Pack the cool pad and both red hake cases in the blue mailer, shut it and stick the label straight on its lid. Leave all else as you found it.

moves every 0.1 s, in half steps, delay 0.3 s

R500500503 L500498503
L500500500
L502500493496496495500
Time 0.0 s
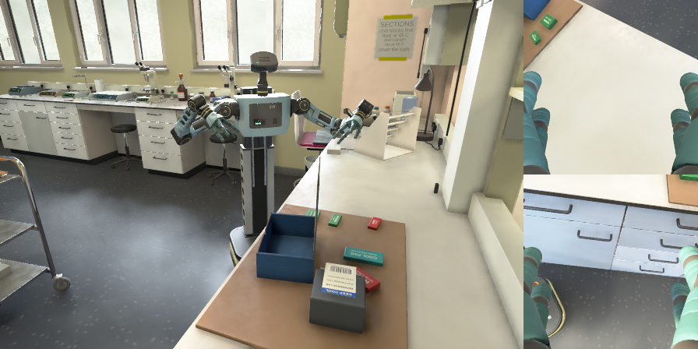C521 R462592627571565473472491405112t519434631i519566631m481566631r481434631e388606689 L605603651442556442459542581112t519566631i519434631m481434631r481566631e619614744

L508504481491490489500
R498498501 L515506464485482482500
L523506450477476472500e499500506
L532500435469470463500e501500507
L537488425458466452500e500500510
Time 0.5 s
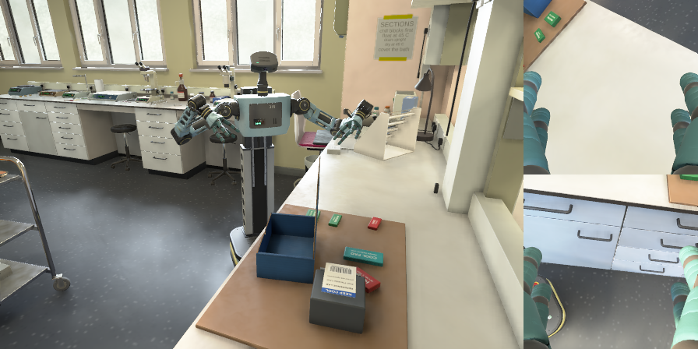C521 R462592627571565473472491405112t519434631i519566631m481566631r481434631e388606689 L606603648447557437458547578112t519566631i519434631m481434631r481566631e619614744

L537470423443466441500e499504511
L528444425431468430500e497506513
L509412433418476420500e496506514
L479380450406484412500e496504514
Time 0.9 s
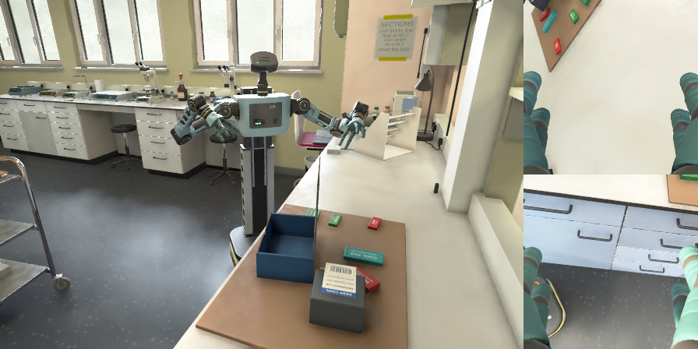C521 R462592627571565473472491405112t519434631i519566631m481566631r481434631e388606689 L612603637468553422458566562112t519566631i519434631m481434631r481566631e619614745

L436356473394498403500e497504515
L380340506385514395500e497506515
L315344546380534389500e497506515
L272342582371544373500
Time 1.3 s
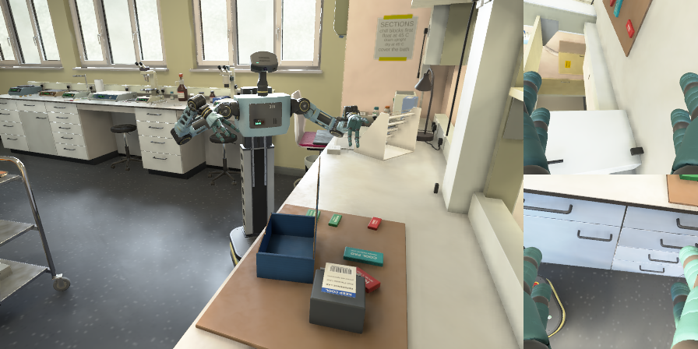C521 R462592627571565473472491405112t519434631i519566631m481566631r481434631e388606689 L614589626497521402489597521112t519566631i519434631m481434631r481566631e619614747

L253344606362540349500e503494463
L250364624350532331500e509480433
L252420633342524319500e512468417
L265496630343524313500e513456412
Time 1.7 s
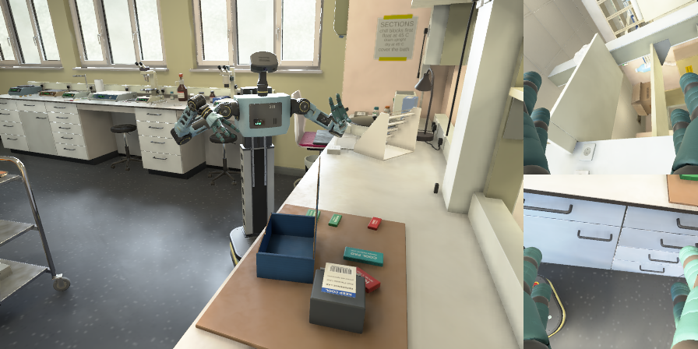C521 R462592627571565473472491405112t519434631i519566631m481566631r481434631e388606689 L586562632476463410546577456112t519566631i519434631m481434631r481566631e619615748

L298572610347524312500e512448415
L349630578357524315500e511438419
L411664540370524317500e508434426
L476674502385522320500e508428434
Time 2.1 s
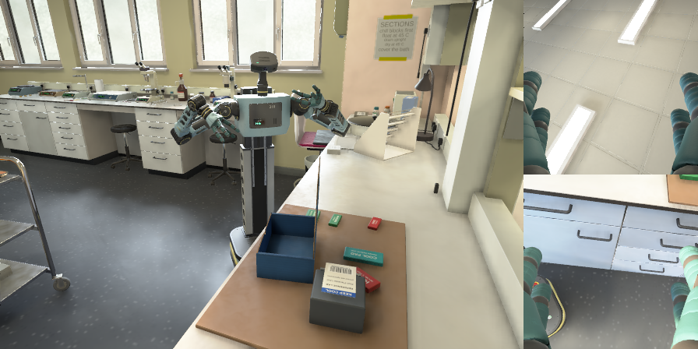C521 R462592627571565473471491405112t519434631i519566631m481566631r481434631e388606689 L542551655415464463552446434112t519566631i519434631m481434631r481566631e621609734

L535660471401518327500
L582630448417512337500
L614592440435506352500
L629554440447500367500
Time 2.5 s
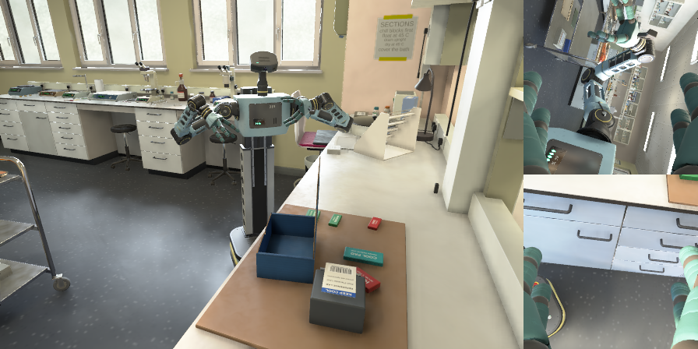C521 R462592627571565473471491405112t519434631i519566631m481566631r481434631e388606689 L532579659410537476464407490112t519566631i519434631m481434631r481566631e622599723

L630522447458494384500
L621500457469490403500
L602486470479490421500
L578482482486490442500
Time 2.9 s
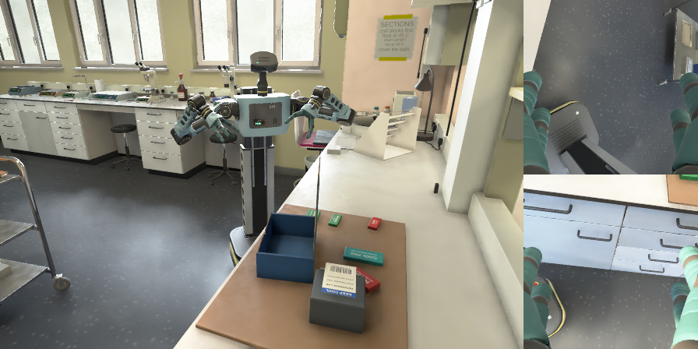C521 R462592627571565473471491405112t519434631i519566631m481566631r481434631e388606689 L549592650450577459414452515112t519566631i519434631m481434631r481566631e622591719

L551484489491492461500
L527490496
hold
hold
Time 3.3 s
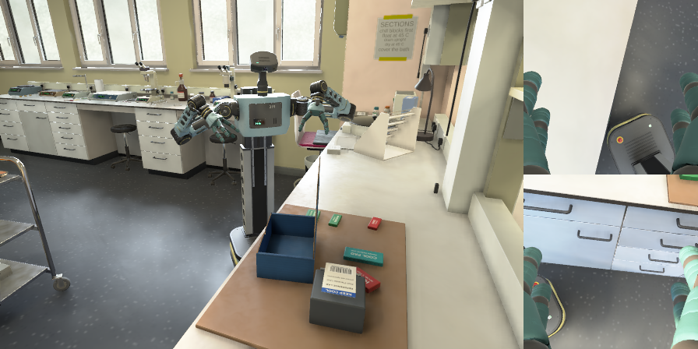C521 R462592627571565473472491405112t519434631i519566631m481566631r481434631e388606689 L566590644490584447401496513112t519566631i519434631m481434631r481566631e622583716

hold
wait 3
L499498506
hold
hold
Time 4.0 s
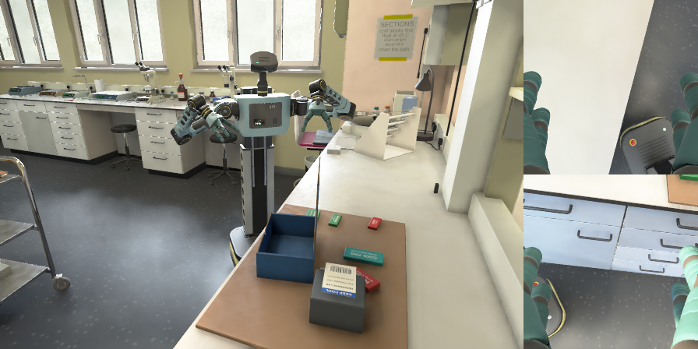C521 R462592627571565473472491405112t519434631i519566631m481566631r481434631e388606689 L568590644493584446401500512112t519566631i519434631m481434631r481566631e622582716

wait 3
R503496497492498499500
R510488490480496498500e500500500
R518478478465492498500e499498498
R526464466446490498500e497494500
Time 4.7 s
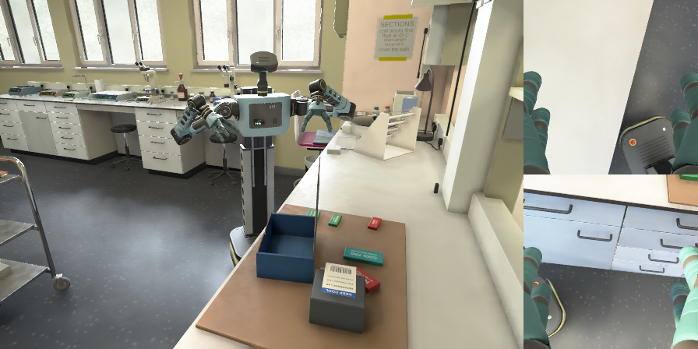C521 R462592627571565473472491405112t519434631i519566631m481566631r481434631e388606689 L568590644493584446401500512112t519566631i519434631m481434631r481566631e622582716

R531450453425486500500e497496500
R536432447403484502500e499494498
R538416443381484510500e495498504
R537402444357486522500e495492504
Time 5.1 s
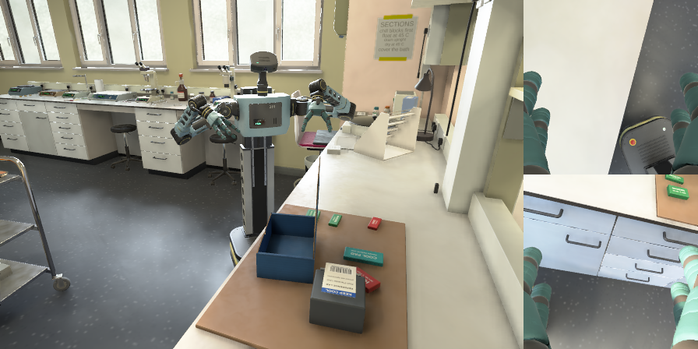C521 R464590623573559465475476406112t519434631i519566631m481566631r481434631e388606689 L568590644493584446401500512112t519566631i519434631m481434631r481566631e622582716

R530394449334490544500e489484509
R521404459323498568500e483476514
R513430471327506589500e480468519
R509464482339512600500e478466523
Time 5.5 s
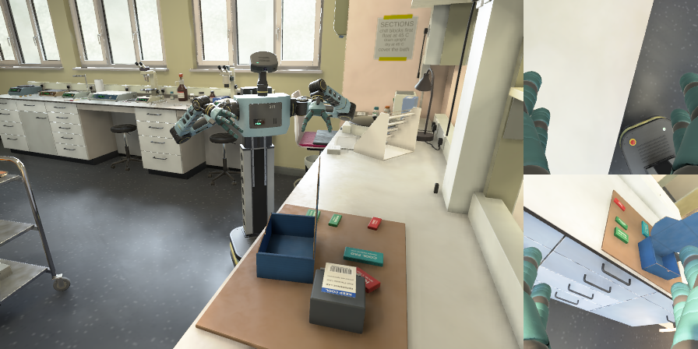C521 R471575612574531440487419442112t519434631i519566631m481566631r481434631e387604689 L568590644493584446401500512112t519566631i519434631m481434631r481566631e622582716

R512492495351514605500e479466525
R519508510356510606500e484474524
R531510534351502608500e488488526
R539500566335494611500
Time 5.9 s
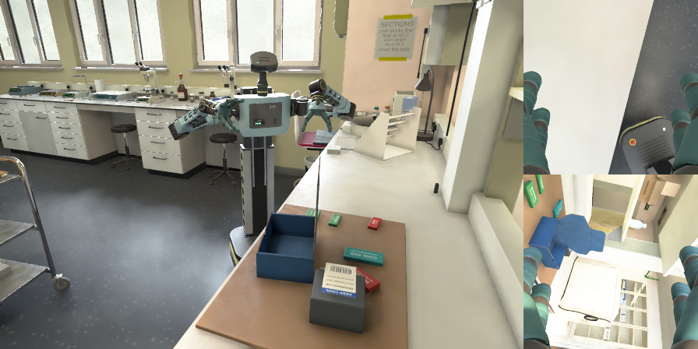C521 R472564606566502425526405520112t519434631i519566631m481566631r481434631e385600691 L568590644493584446401500512112t519566631i519434631m481434631r481566631e622582716

R542488601314488614500
R536482631291486618500
R522492646275486621500
R502514641270488620500e502534537
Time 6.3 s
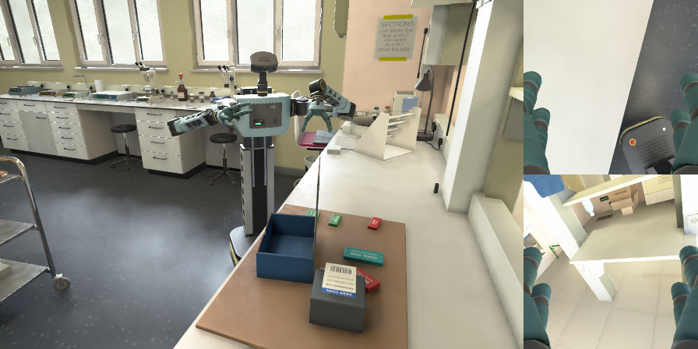C521 R477564611572477434566493575112t519434631i519566631m481566631r481434631e382598697 L568590644493584446401500512112t519566631i519434631m481434631r481566631e622582716

R480544617277490619500e504536536
R455570584291492618500e506530532
R433586548316492616500e506528529
R413592517343494612500e506524529
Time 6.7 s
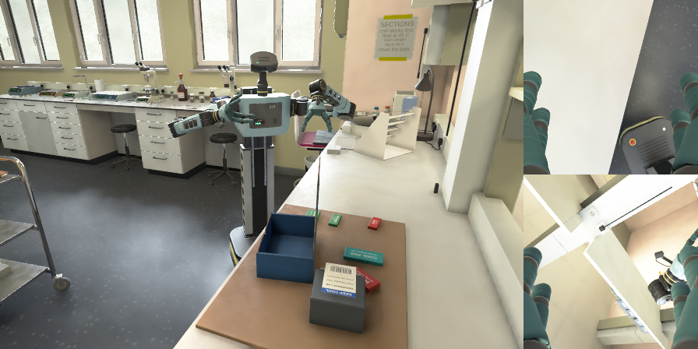C521 R482562632592474470535589529112t519434631i519566631m481566631r481434631e382601702 L568590644493584446401500512112t519566631i519434631m481434631r481566631e622582716

R401586496374494604500
R398574486402496594500
R404560484426498580500
R418544485447500565500
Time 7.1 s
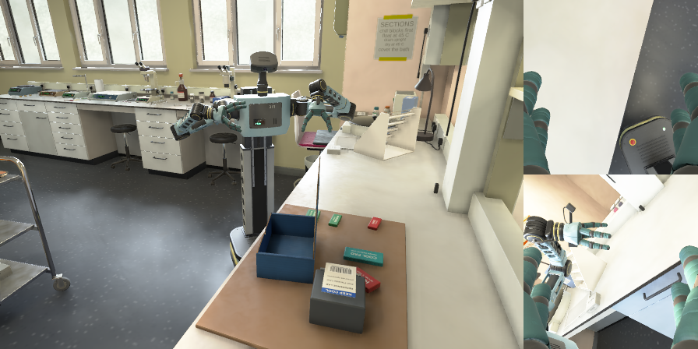C521 R471578642596520480472560425112t519434631i519566631m481566631r481434631e383607709 L568590644493584446401500512112t519566631i519434631m481434631r481566631e622582716

R438528491466500546500
R462514495482500528500
hold
hold
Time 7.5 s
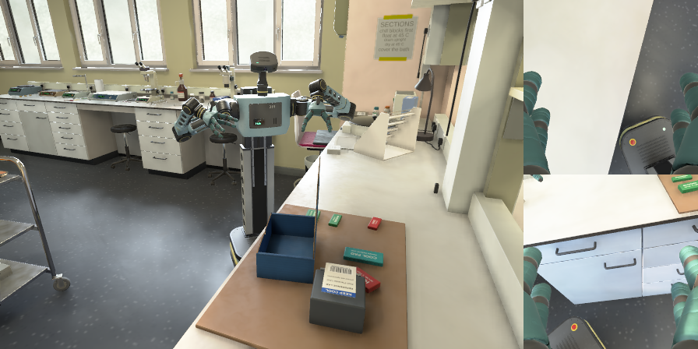C521 R457588640583546468458513410112t519434631i519566631m481566631r481434631e384609711 L568590644493584446401500512112t519566631i519434631m481434631r481566631e622582716

hold
hold
hold
hold
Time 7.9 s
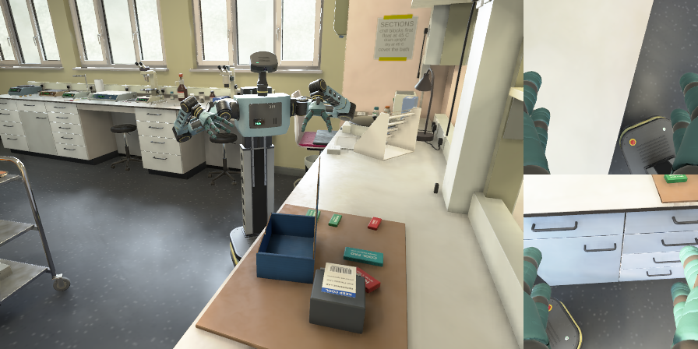C521 R452590639577553464458500409112t519434631i519566631m481566631r481434631e384609712 L568590644493584446401500512112t519566631i519434631m481434631r481566631e622582716

R501496504
hold
R501496504
hold
R501498504
hold
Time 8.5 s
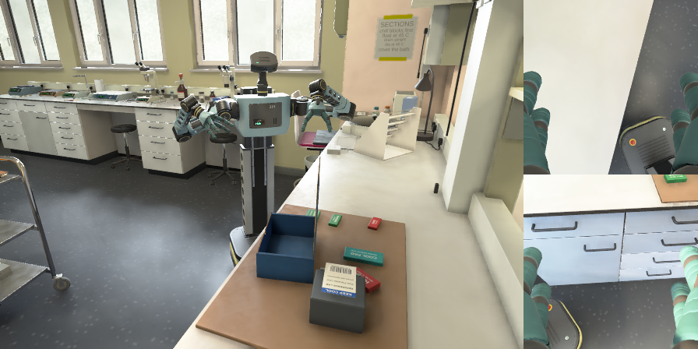C521 R452590639577553464458500409112t519434631i519566631m481566631r481434631e384609712 L568590644493584446401500512112t519566631i519434631m481434631r481566631e622582716

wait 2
R501492502e500492500 L500492503e500494500
R501480502e500480500 L500482503e500482500
R500466503e498466501 L500466503e500466500
R500452503e499454498 L500452503e499454498
R500438503e496442495 L500438503e499444496
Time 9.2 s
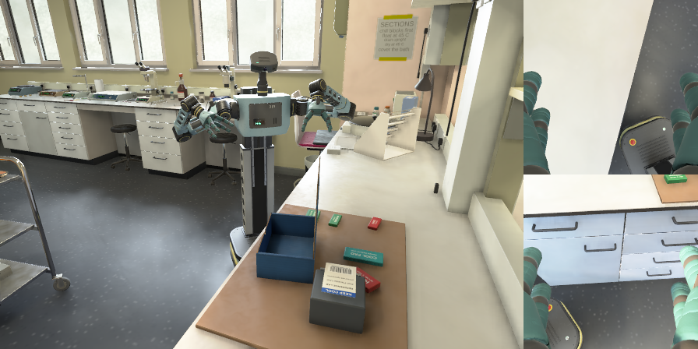C521 R453589639577553464458500409112t519434631i519566631m481566631r481434631e384608712 L568589644493584446401500512112t519566631i519434631m481434631r481566631e622581716

R500434503e498438494 L501434502e499442496
R500434503e499438496 L501434502e497440497
R501438502e499440498 L501438502e500442500
R503440503e500442500 L501440504e500442500
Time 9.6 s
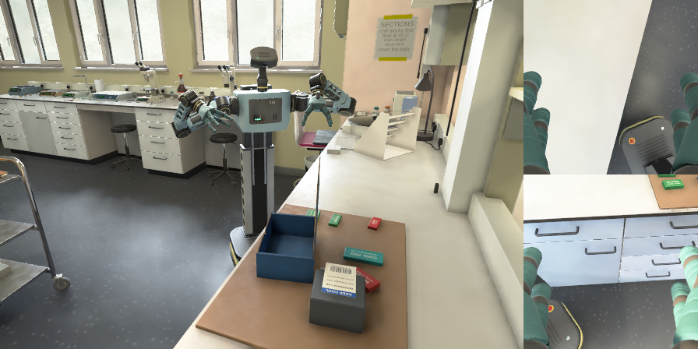C521 R452581639577553464458500409112t519434631i519566631m481566631r481434631e384602711 L568581644493584446401500512112t519566631i519434631m481434631r481566631e622575716

R503438503e499440498 L501440504e500442500
R501438504e500442500 L501440504e500442500
R500440503e500440500 L501442502e500442500
R500440503e500440500 L501440502e500440500
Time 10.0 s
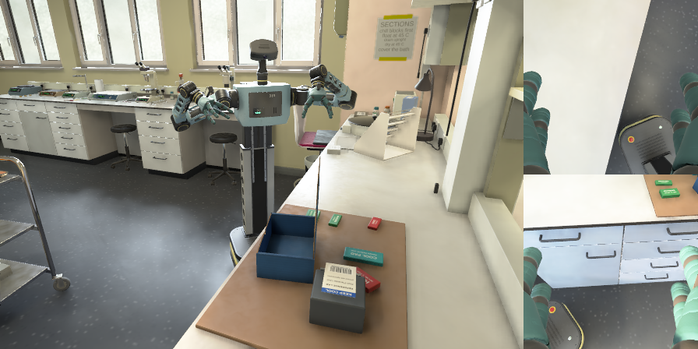C521 R453571639577553464458500409112t519434631i519566631m481566631r481434631e384593711 L568571644493584446401500512112t519566631i519434631m481434631r481566631e622566715

R500442503e498440501 L500440503e500440500
R500442503e500442500 L500442503e500444500
R500442503e500442500 L500442503e500444500
R501442502e500442500 L500444503e500444500
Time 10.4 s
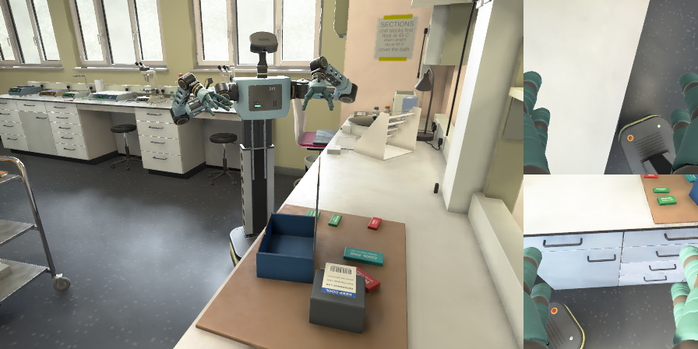C521 R453562639577553464458500409112t519434631i519566631m481566631r481434631e384583711 L568562644493584446401500512112t519566631i519434631m481434631r481566631e622556715

R501450502e501446504 L500450503e501446504
R503462503e502456509 L503462503e502454506
R501478504 L503476503
hold
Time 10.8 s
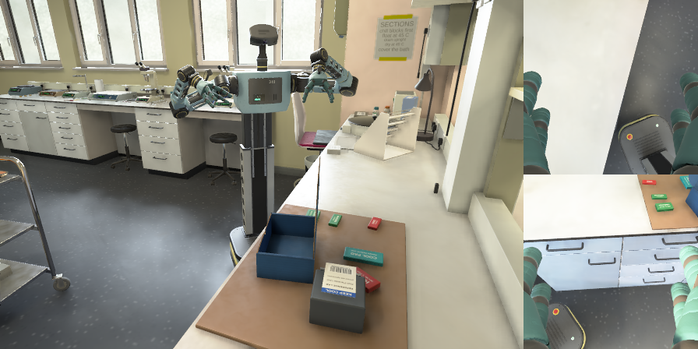C521 R453551639577553464458500409112t519434631i519566631m481566631r481434631e384571711 L568552644493584446401500512112t519566631i519434631m481434631r481566631e622545716

R500494503 L500496503
hold
hold
hold
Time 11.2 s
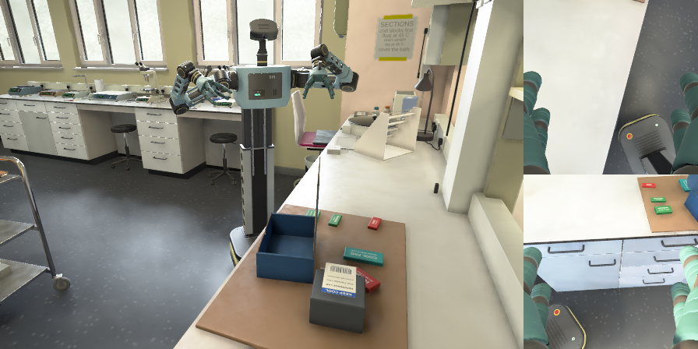C521 R453549639577553464458500409112t519434631i519566631m481566631r481434631e384568712 L568549644493584446401500512112t519566631i519434631m481434631r481566631e622541716

hold
B501499500
B503497501
B507494501
B512491502
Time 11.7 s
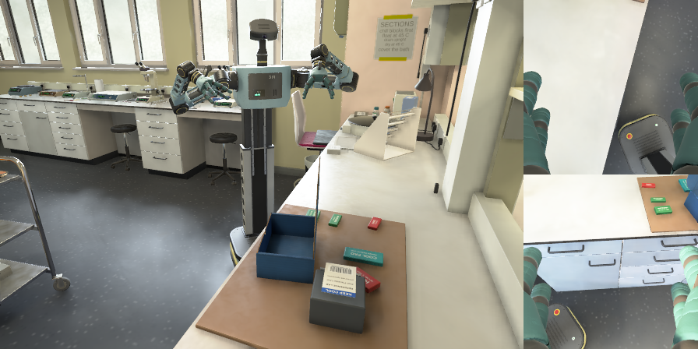C521 R452549639577553464458500409112t519434631i519566631m481566631r481434631e384568712 L568549644493584446401500512112t519566631i519434631m481434631r481566631e622541716

B516487503
B520483504
B524480504
B527477504
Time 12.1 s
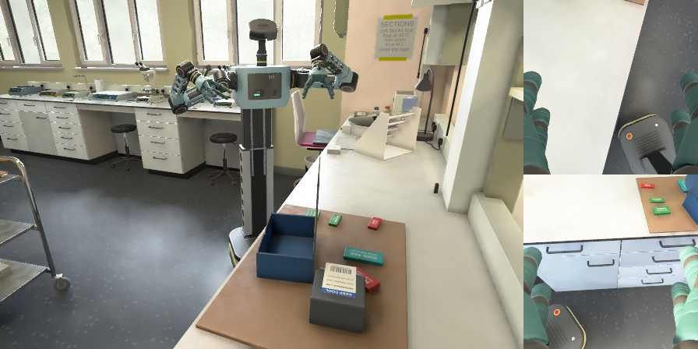C521 R452548637577553464458500409112t519434631i519566631m481566631r481434631e383568708 L567549642493584446401500512112t519566631i519434631m481434631r481566631e621541713

B531475505
B534472506
B538469507
B541466507
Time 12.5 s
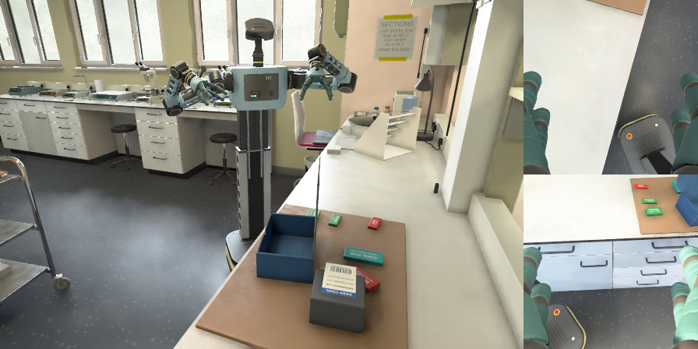C521 R448549624577553465459500409112t519434631i519566631m481566631r481434631e378568695 L563549630494584446401500511112t519566631i519434631m481434631r481566631e616541703

B544463507
B547461508
B549460509
B551458509
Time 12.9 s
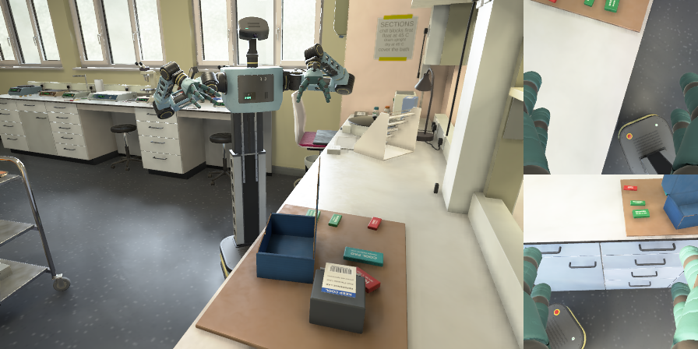C521 R441549601578553467461500408112t519434631i519566631m481566631r481434631e368568668 L556549610495584446400500509112t519566631i519434631m481434631r481566631e606541682

B553456509
B555455509
B556454509
B557453510
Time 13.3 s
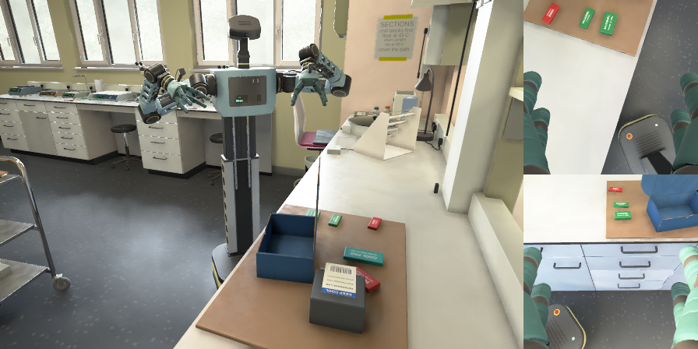C521 R433549575579553469463500407112t519434631i519566631m481566631r481434631e359568639 L548549587497584446400500506112t519566631i519434631m481434631r481566631e596541659

B558452510
B559451510
B559451510
B559452510
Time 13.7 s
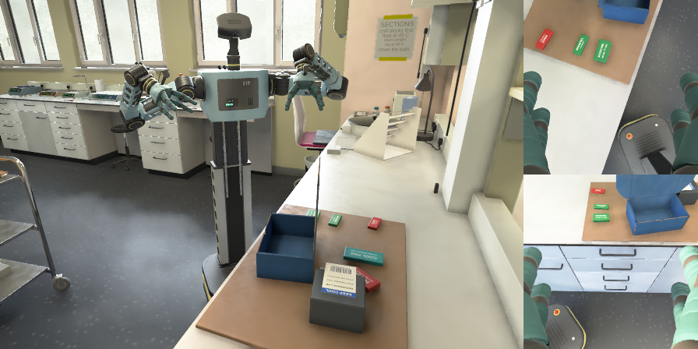C521 R425549544580553471466500406112t519434631i519566631m481566631r481434631e349568606 L539549559498584446400500503112t519566631i519434631m481434631r481566631e586541633

B559453510
B558453510
B557453510
B555454510
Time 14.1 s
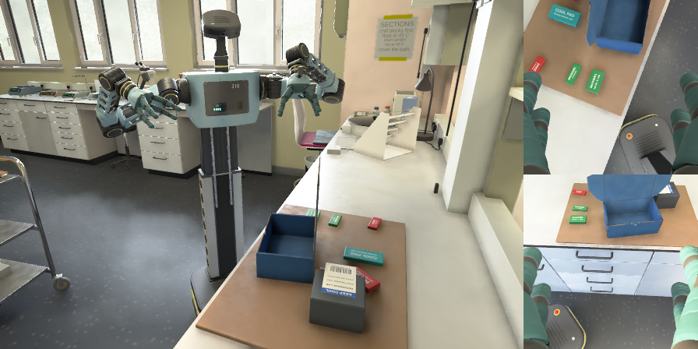C521 R419549516580553473468500405112t519434631i519566631m481566631r481434631e342568580 L532549534500584446400500501112t519566631i519434631m481434631r481566631e578541612

B554456509
B552457509
B550459508
B547461508
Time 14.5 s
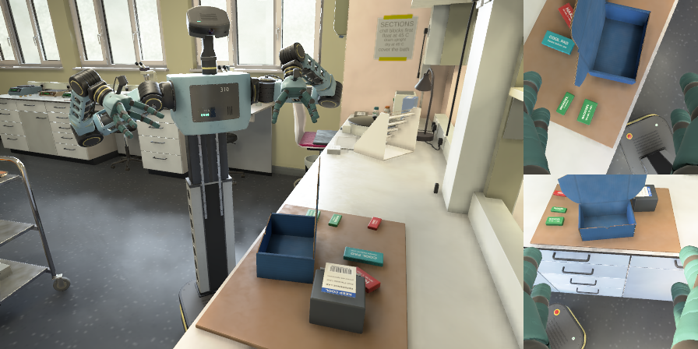C521 R412549481581553476472500404112t519434631i519566631m481566631r481434631e333568539 L525549503501584446400500497112t519566631i519434631m481434631r481566631e567541580

B545463508
R502498506 B542465508
B539468507
B536471506
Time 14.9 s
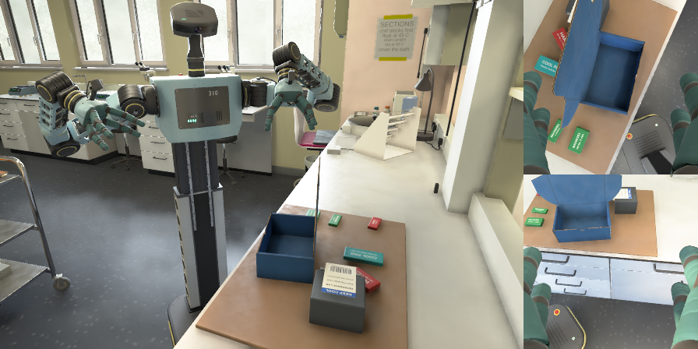C521 R408549457582553478474501404112t519434631i519566631m481566631r481434631e328568518 L521549482503584446400500495112t519566631i519434631m481434631r481566631e562541563

B532473505
B528476505
B525479504
B521483503
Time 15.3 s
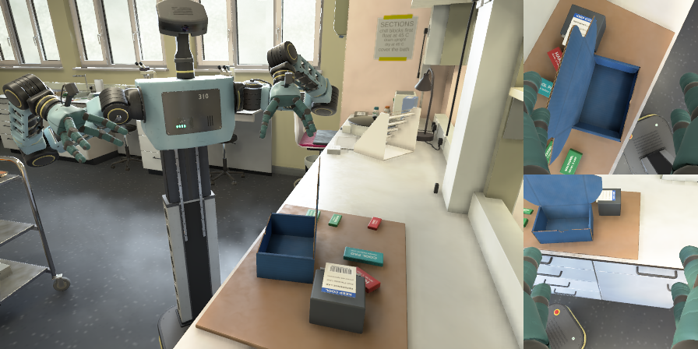C521 R405549433582553480476501403112t519434631i519566631m481566631r481434631e323568489 L517549460504584446400500493112t519566631i519434631m481434631r481566631e556541540

B517486503
B513489503
B509492502
B505496500
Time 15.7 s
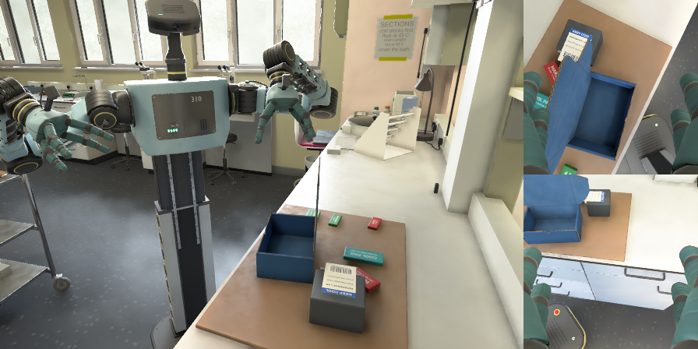C521 R403549421583553481477501403112t519434631i519566631m481566631r481434631e321568479 L515549450504584446400500492112t519566631i519434631m481434631r481566631e553541532

hold
hold
hold
hold
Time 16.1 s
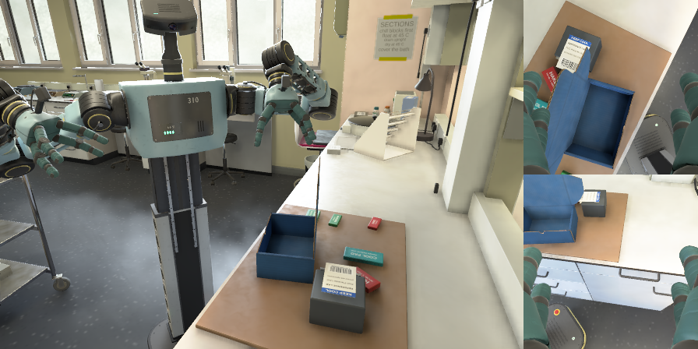C521 R402549416583553481477501403112t519434631i519566631m481566631r481434631e320568473 L514549445505584446400500491112t519566631i519434631m481434631r481566631e552541527

hold
hold
hold
hold
